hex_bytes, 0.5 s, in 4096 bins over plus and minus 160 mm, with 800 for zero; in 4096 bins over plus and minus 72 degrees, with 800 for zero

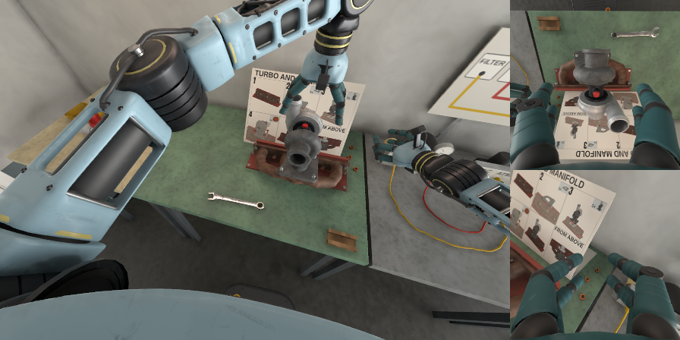R 408 433 428, -15 38 91, 93 -26 27, 34, tips 19 -24 131, 19 26 131, -19 25 131, -19 -25 131. L 136 285 385, 0 100 1, -96 -1 29, 112, tips 19 66 131, 19 -66 131, -19 -66 131, -19 66 131. Base. Head 11 54. Camera 633, 0 81 59, 100 0 0

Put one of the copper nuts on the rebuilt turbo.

3737619BC8408A0917BB28008097FC8007FB8048008108048007F0804800800800800800800000800800800800800800800800800800800800800800800800800
